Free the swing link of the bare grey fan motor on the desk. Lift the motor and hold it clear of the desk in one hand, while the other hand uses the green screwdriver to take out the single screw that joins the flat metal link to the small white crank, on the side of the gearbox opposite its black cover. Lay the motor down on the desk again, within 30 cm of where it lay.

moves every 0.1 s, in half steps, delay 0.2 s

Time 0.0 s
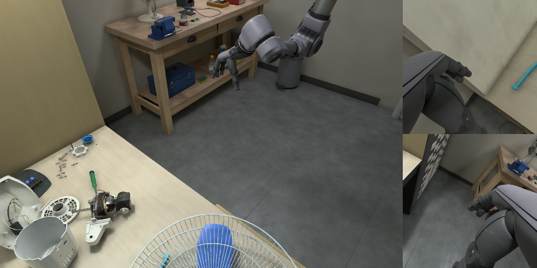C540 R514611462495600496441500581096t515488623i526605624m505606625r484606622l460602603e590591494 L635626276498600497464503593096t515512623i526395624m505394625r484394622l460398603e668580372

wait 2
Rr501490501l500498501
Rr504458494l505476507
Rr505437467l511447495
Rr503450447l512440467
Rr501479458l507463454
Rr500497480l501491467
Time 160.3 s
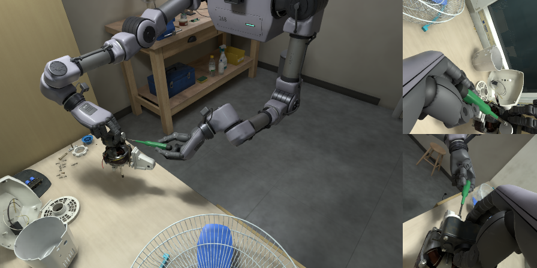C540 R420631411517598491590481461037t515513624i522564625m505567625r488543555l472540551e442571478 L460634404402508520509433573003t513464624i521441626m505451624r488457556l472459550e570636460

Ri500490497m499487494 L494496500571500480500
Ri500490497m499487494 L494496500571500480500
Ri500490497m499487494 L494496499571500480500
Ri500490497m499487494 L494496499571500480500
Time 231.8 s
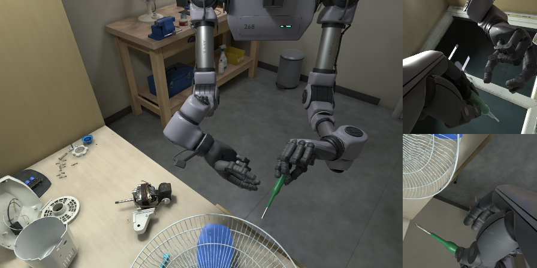C540 R521625361580494440526593526036t515521624i523573625m505572625r489540566l473537559e493626462 L539619358438539432567572480001t515467624i521442626m505458619r488457556l472459550e595631460

B486471438
R500500502 B486471439
B488475446
B491481458
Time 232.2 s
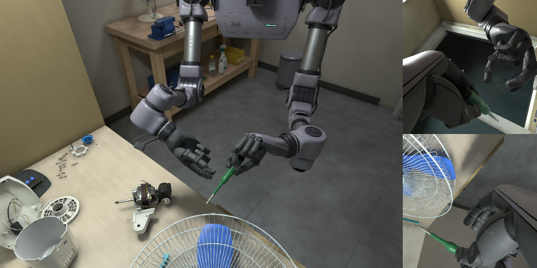C540 R486625375569494428530593521036t515521624i523573625m505572625r489540566l473537559e475626481 L503619370428539443562572469001t515467624i521442626m505458619r488457556l472459550e575631460

B495489476
hold
hold
L504500498
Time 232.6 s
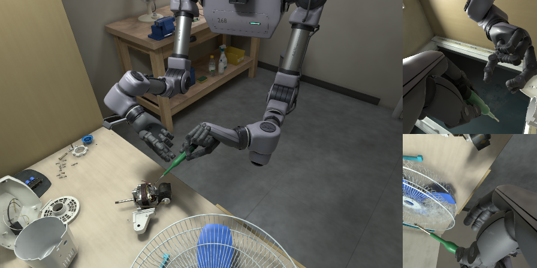C540 R465625388560494420532593518036t515521624i523573625m505572625r489540566l473537559e467626491 L481619381422539451559572463001t515467624i521442626m505458619r488457556l472459550e566631462

hold
hold
hold
hold
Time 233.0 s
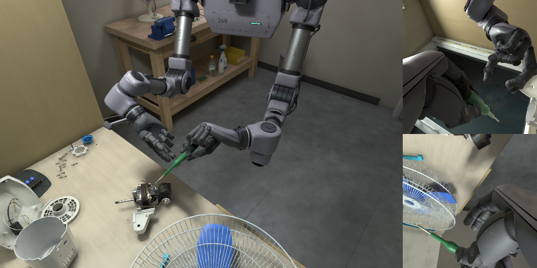C540 R466625387561494421533593518036t515521624i523573625m505572625r489540566l473537559e468626491 L483619380422539451559572463001t515467624i521442626m505458619r488457556l472459550e566631462

R505500494
R509500487
R516498479
R520498474
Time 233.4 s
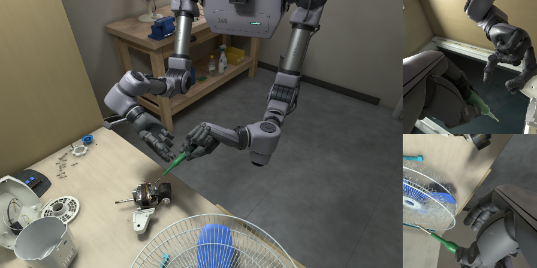C540 R467625387561494421533593518036t515521624i523573625m505572625r489540566l473537559e469626490 L483619380422539451559572463001t515467624i521442626m505458619r488457556l472459550e566631462

R522498472
R522498474
R522498474
R518500474
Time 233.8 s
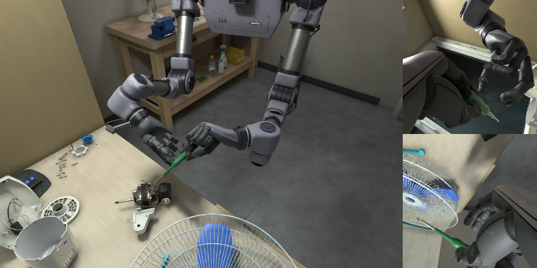C540 R471625381561494421533593518036t515521624i523573625m505572625r489540566l473537559e473623484 L483619380422539451559572463001t515467624i521442626m505458619r488457556l472459550e566631462

R514500481
R509498489
hold
hold
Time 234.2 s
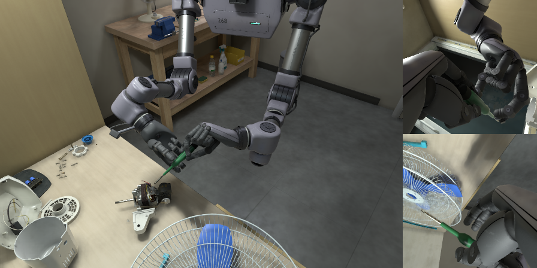C540 R475625376561494421533593518036t515521624i523573625m505572625r489540566l473537559e476621481 L483619380422539451559572463001t515467624i521442626m505458619r488457556l472459550e566631462

R500502500
Lt505482494m500501499
R500500500t500501500i500499500m500498500
Rt500504500i500495500m500495500
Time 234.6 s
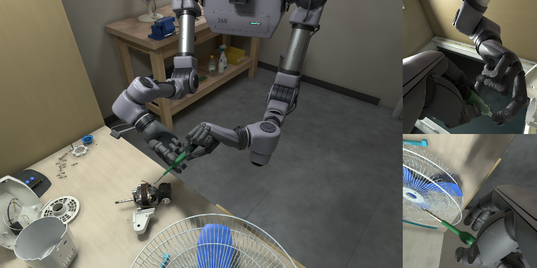C540 R475625376561494421532593518036t515521624i523573625m505572625r489540566l473537559e476621481 L483619380422539451559572463001t515467624i521442626m505458619r488457556l472459550e566631462

hold
Rt500504500i500495500m500495500
Rt500504500i500495500m500495500
Ri500495500m500495500
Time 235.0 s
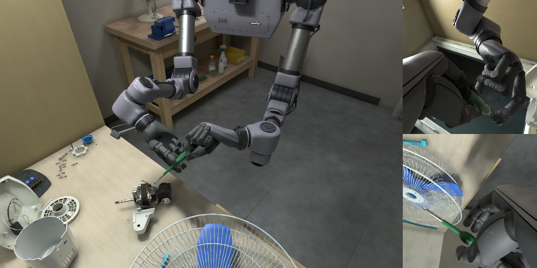C540 R475625376561494421533593518028t515524624i522568625m505568625r489540566l473537559e476621481 L483619380422539451559572463001t516467625i521442626m505458618r488457556l472459550e566631462

Rt500504500i500495500m500495500
Rt500504500i500495500m500495500
Rt500504500i500495500m500495500 Lt503482494
Rt500504500i500495500m500495500
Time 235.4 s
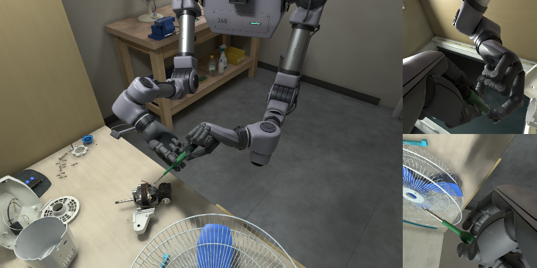C540 R475625376561494421533593518018t515529624i522562625m505561625r489540566l473537559e476621481 L483619380422539451559572463001t516467625i521442626m505458618r488457556l472459550e566631462

Rt500499500i499495500m500497500
Rt500504499i500498499m500498499
Rt501512497i500496498m500496497r500500497l500500498
Rt502519494i500494497m500493496
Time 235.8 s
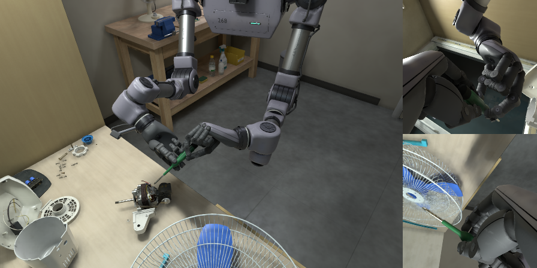C540 R475625376561494421533593518014t515529625i521558626m505558626r489540566l473537559e476621481 L483619380422539451559572463001t515467624i521442626m505458618r488457556l472459550e566631462

Ri499492497r500500497l500500497
Rt502517495i499491497m500492497r500500497
Rm500491496r500500497l500500498
Rr500500497l500500498
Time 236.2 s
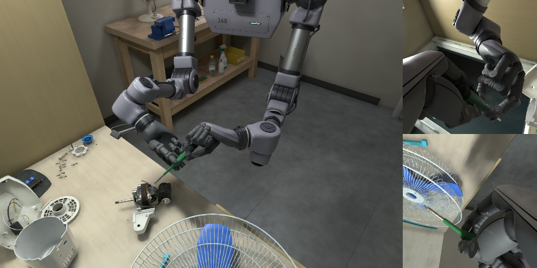C540 R475625376561494421533593518011t515532624i521558625m505558625r489540563l473538556e476621481 L483619380422539451559572463001t516467624i521442626m505458618r488457556l472459550e566631462

Rr500500497l500500498
hold
Rr500501497l500501498
hold
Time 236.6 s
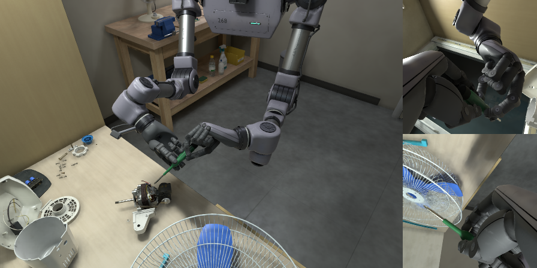C540 R475625376561494421533593518011t515532624i521558625m505558625r489541559l473537554e476621481 L483619380422539451559572463001t516467624i521442626m505458618r488457556l472459550e566631462

Lt503482494m500499500
Rr500501499l500501499
hold
hold
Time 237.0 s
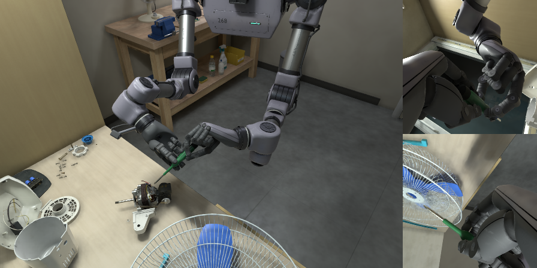C540 R475625376561494421533593518011t515532624i521558625m505558625r488542557l473538552e476621481 L483619380422539451559572463002t515467624i521442626m505457618r488457556l472459550e566631462

Rr500501499l500501499 Lt501491497i499510496
Lt501500500i500501500
Lt500501500i500499500
Lm500499500
Lt500501500i500500499m500498501
Li500499500
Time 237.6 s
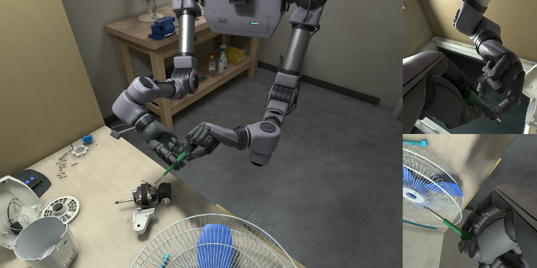C540 R475625376561494421533593518011t515532624i521558625m505557625r488543555l472540551e476621481 L483619380422539451559572463005t515468625i522440627m505457618r488457556l472459550e566631462

Lt500505499i500495499m500493501
Lt500507500i501491499m500481504r500502504l500502504
Lt500509500i501490499m500478505r500501505l501503505
Lt500509500i501491500m500480505r500501505l500501504
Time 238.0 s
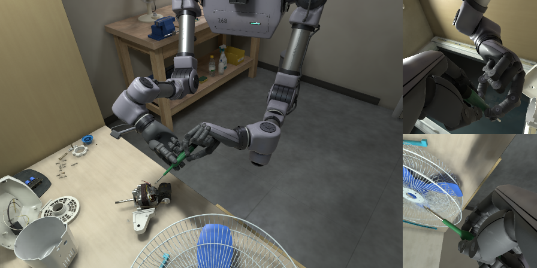C540 R475625376561494421532593518011t515532624i521558625m505558625r488543555l472540551e476621481 L483619380422539451559572463016t515473624i522435626m505448620r488457557l472460551e566631462

Lt500510500i501491500m500485503r500501505l500501505
Lt500507500m500490501r500501504
Lt500503500r500501504l500501503
Lm500498500r500501502
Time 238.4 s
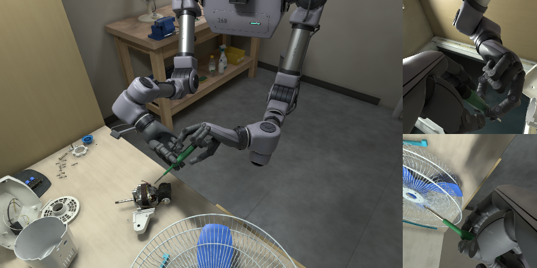C540 R475625376561494421532593518011t515532624i521558625m505558625r488543555l472540551e476621481 L483619380422539451559572463044t515484624i523424625m505425625r489459564l473462558e566631462

Lt500499500l500500501
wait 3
L517492511
L536482523
L542480527
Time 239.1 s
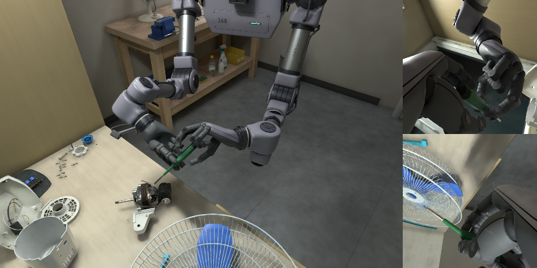C540 R475625376561494421532593518011t515532624i521558625m505558625r488543555l472540551e476621481 L484618381422539451559572463045t515483624i523423625m505423625r489460566l473462560e567632463

L540482525
L540480525
L538480525
L523488516
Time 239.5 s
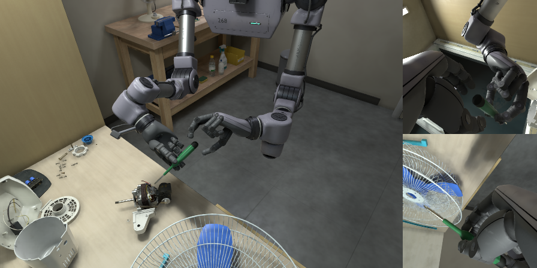C540 R475625376561494421532593518011t515532624i521558625m505558625r488543555l472540551e476621481 L493614387422539451559572463045t515483624i523423625m505423625r489460566l473462560e576634467

hold
hold
hold
hold
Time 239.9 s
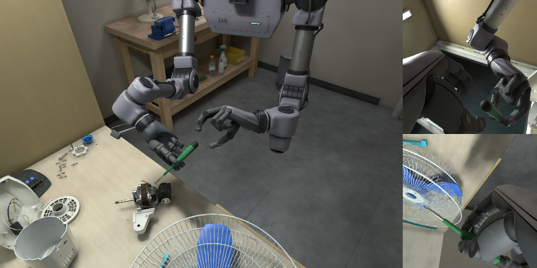C540 R475625376561494421532593518011t515532624i521558625m505558625r488543555l472540551e476621481 L496612389422539451559572463045t515483624i523423625m505423625r489460566l473462560e578635468

hold
hold
L502500498
hold
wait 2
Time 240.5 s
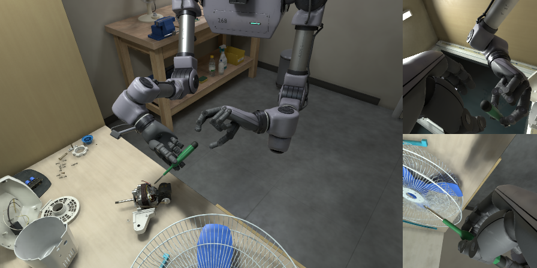C540 R475625376561494421533593518011t515532624i521558625m505558625r488543555l472540551e476621481 L497612389422539451559572463045t515483624i523423625m505423625r489460566l473462560e579635468

R490498501499500506500 L531486509498492498500
R478496502495500514500 L560472519496486496500
R468494507492498525500 L569466528494486497500
R460492507489496531500 L559464531492488499500
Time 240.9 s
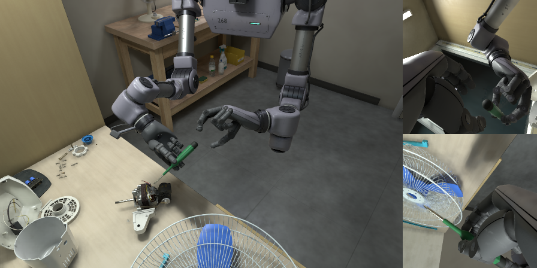C540 R473624376561495421529594517011t515532624i521558625m505558625r488543555l472540551e476621481 L501610390424539447561571464045t515483624i523423625m505423625r489460566l473462560e585635471

R454492508489494533500t501517495m500492497 L532476521
R452492508491494535500
R454494508493492535500
R455494510493492535500
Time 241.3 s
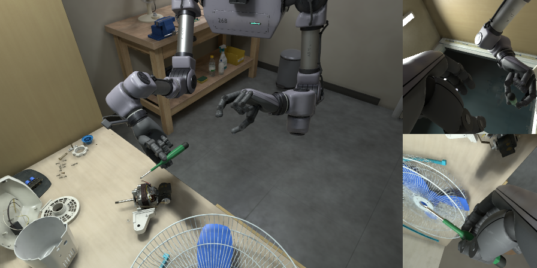C540 R465623378564504423506599510011t515532624i521558625m505558625r488543555l472540551e473621481 L512604395429538441564569466045t515483624i523423625m505423625r489460566l473462560e596635474

R455498514495492535500
R455500516495490535500
R457500514497490534500
R455502516497488534500
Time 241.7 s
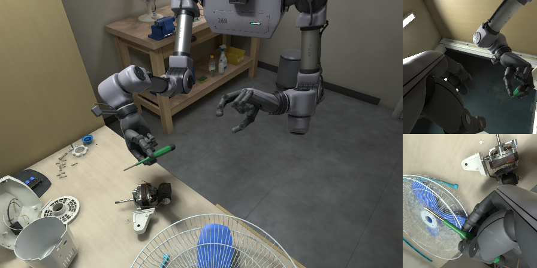C540 R455623381566518427479598505011t514532624i521558625m505558626r488543555l472540551e469620480 L511604395428537441564569466045t515483624i523423625m505423625r489460566l473462560e595635474

R455504518499488534500
R455504518501488534500
R457504518501488532500
R457508520501486532500
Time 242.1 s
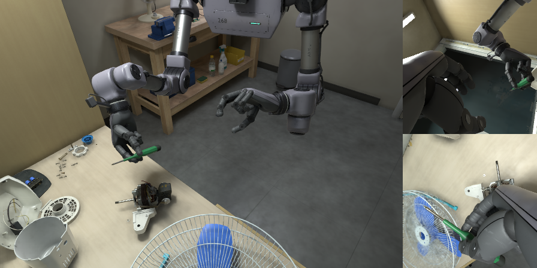C540 R444624385566534433454589500011t514532624i521558625m505558626r488543555l472540551e466620480 L511604395428537441564569466045t515483624i523423625m505423625r489460566l473462560e595635474

R458510522503486534500
R456512522505486534500
R458512522505484532500
R458514522507484532500
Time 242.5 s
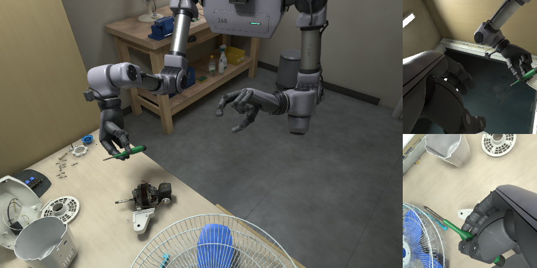C540 R435627390562552441433574495011t514532624i521558625m505558626r488543555l472540551e464620482 L511604395428537441564569466045t515483624i523423625m505423625r489460566l473462560e595635474

R456516524509484531500
R456516526509484531500t503517495m500491496
R458518526509484531500
R460518525510484529500
